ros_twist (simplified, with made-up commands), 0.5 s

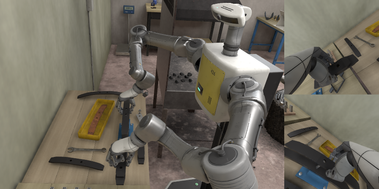R 468 -229 161, 0 0 -100, 98 -18 0, 31, tips 14 25 134, 26 72 136, 7 73 136, -11 73 131. L 545 193 213, 0 0 -100, -98 18 0, 31, tips 14 -25 134, 26 -72 135, 7 -72 135, -11 -46 60. Base. Camera 624 850 939, -19 -83 -52, -98 19 5

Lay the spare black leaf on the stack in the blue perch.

right_twist: {linear: {x: -0.001, y: 0.001, z: -0.026}, angular: {x: 0.00, y: 0.00, z: 0.00}}
right_gripper: {position: 0.016}
right_thumb: {thumb_x: 0.000, thumb_y: 0.000, thumb_z: 0.000}
right_index: {index_x: 0.000, index_y: 0.000, index_z: 0.000}
right_middle: {middle_x: 0.000, middle_y: 0.000, middle_z: 0.000}
right_ring: {ring_x: 0.000, ring_y: -0.002, ring_z: -0.002}
left_twist: {linear: {x: 0.000, y: 0.000, z: 0.000}, angular: {x: 0.00, y: 0.00, z: 0.00}}
left_gripper: {position: 0.016}
left_thumb: {thumb_x: 0.000, thumb_y: 0.000, thumb_z: 0.000}
left_index: {index_x: 0.000, index_y: 0.000, index_z: 0.000}
left_middle: {middle_x: 0.000, middle_y: 0.000, middle_z: 0.000}
left_ring: {ring_x: 0.000, ring_y: 0.000, ring_z: 0.000}
cmd_vel: {linear: {x: 0.000, y: 0.000}, angular: {z: 0.000}}
